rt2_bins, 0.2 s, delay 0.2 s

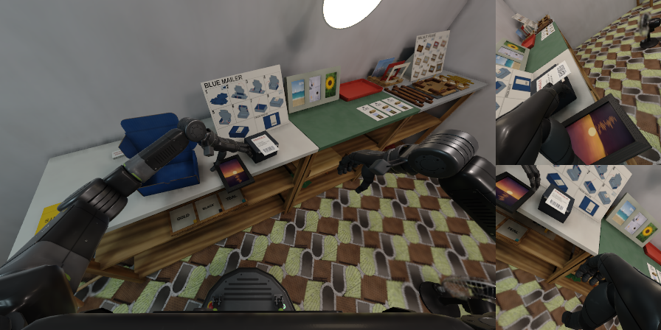R 382 -321 971, -7 -2 -100, 96 26 -7, 60, tips 15 9 125, 21 84 125, 4 84 125, -13 85 121, -28 87 109. L 523 61 882, -8 -7 -99, -45 89 -2, 96, tips 15 36 107, 21 -129 107, 4 -129 109, -12 -127 107, -30 -122 87. Base. Head 0 48. Camera 85 -2 1394, 65 0 -76, 0 -100 0

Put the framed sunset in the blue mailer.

0 128 128 128 128 128 128 96 128 128 128 128 128 128 128 128 128 128 128 128 128 128 128 128 128 115 128 128 128 0 128 126 130 128 130 130 128 130 130 128 130 130 129 130 131 128 128 128 128 128
